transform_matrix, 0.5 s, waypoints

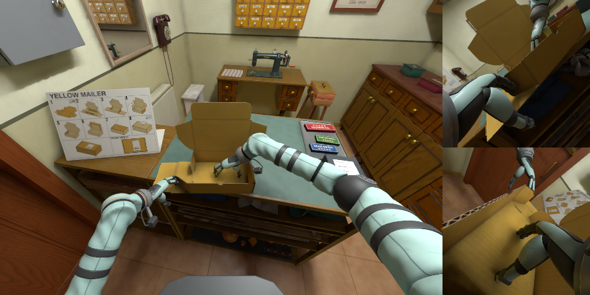R 513 -28 13, 1 2 -100, 4 100 2, 81, tips 13 -7 103, 18 89 104, 3 90 105. L 426 183 20, 25 -28 -93, -89 30 -33, 63, tips 12 -1 105, 18 -77 106, 3 -77 105. Base. Head 0 40. Camera 113 1 566, 72 0 -70, 0 -100 0
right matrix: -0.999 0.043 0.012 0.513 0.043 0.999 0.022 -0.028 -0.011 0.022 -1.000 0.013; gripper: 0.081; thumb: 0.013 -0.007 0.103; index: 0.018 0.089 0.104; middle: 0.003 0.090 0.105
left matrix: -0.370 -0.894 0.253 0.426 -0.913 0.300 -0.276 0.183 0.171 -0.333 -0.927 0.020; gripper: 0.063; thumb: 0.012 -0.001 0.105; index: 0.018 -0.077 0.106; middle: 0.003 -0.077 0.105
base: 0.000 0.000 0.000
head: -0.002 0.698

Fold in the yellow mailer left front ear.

right matrix: -0.999 0.039 0.002 0.512 0.039 0.999 -0.003 -0.031 -0.002 -0.003 -1.000 0.003; gripper: 0.069; thumb: 0.012 -0.006 0.103; middle: 0.005 0.081 0.107
left matrix: -0.146 -0.989 0.020 0.449 -0.973 0.140 -0.183 0.135 0.178 -0.046 -0.983 0.033; gripper: 0.066; thumb: 0.013 -0.001 0.105; index: 0.018 -0.079 0.105; middle: 0.003 -0.079 0.105
head: 0.000 0.697
